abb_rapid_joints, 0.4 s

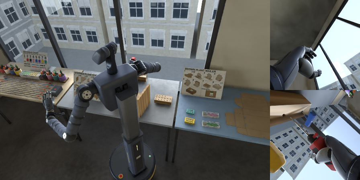R joints 30 56 -52 74 -37 -29 10, 650 -543 1041, 59 -80 -10, 75 59 -29, 0, tips 24 34 125, 21 48 113, 5 33 94, -8 31 94, -26 43 104. L joints -21 39 19 90 7 57 45, 465 436 1201, 92 -38 0, 0 0 -100, 52, tips 15 -13 124, 21 -80 125, 4 -81 125, -13 -81 121, -27 -83 109. Torso joints 899. Base. Camera -914 377 2225, 65 -36 -67, -55 -83 -8
T_ROB_R: MoveAbsJ [29.7,55.6,-51.7,73.6,-36.6,-28.8,10.1], vmax, fine, tool0;
T_ROB_R: g_MoveTo 0.0;
T_ROB_R: Set_thumb [23.6,33.6,124.6];
T_ROB_R: Set_index [20.7,47.5,112.8];
T_ROB_R: Set_middle [5.4,32.8,94.3];
T_ROB_R: Set_ring [-7.7,31.4,93.7];
T_ROB_R: Set_little [-26.4,42.7,103.5];
T_ROB_L: MoveAbsJ [-20.6,38.7,18.7,90.5,7.5,56.8,45.0], vmax, fine, tool0;
T_ROB_L: g_MoveTo 52.4;
T_ROB_L: Set_thumb [14.8,-13.1,124.2];
T_ROB_L: Set_index [21.0,-80.3,125.3];
T_ROB_L: Set_middle [3.8,-80.7,124.8];
T_ROB_L: Set_ring [-12.8,-80.6,121.3];
T_ROB_L: Set_little [-27.1,-82.7,109.3];
Set_torso [899.2];
Set_base [0.0,0.0,0.0];

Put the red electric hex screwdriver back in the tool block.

T_ROB_R: MoveAbsJ [29.5,54.4,-51.6,71.2,-38.8,-28.4,12.1], vmax, fine, tool0;
T_ROB_R: Set_thumb [20.2,53.7,119.3];
T_ROB_R: Set_index [19.4,32.9,104.2];
T_ROB_R: Set_middle [6.1,26.0,77.7];
T_ROB_R: Set_ring [-5.9,25.0,84.7];
T_ROB_R: Set_little [-16.8,35.7,98.3];
T_ROB_L: MoveAbsJ [-20.7,38.7,18.8,90.6,7.5,56.7,45.0], vmax, fine, tool0;
T_ROB_L: g_MoveTo 52.2;
T_ROB_L: Set_thumb [15.4,-12.8,124.3];
T_ROB_L: Set_index [21.1,-80.2,125.3];
T_ROB_L: Set_middle [4.1,-81.4,124.9];
T_ROB_L: Set_ring [-12.9,-80.8,121.3];
Set_torso [898.4];
Set_base [0.1,0.0,0.0];
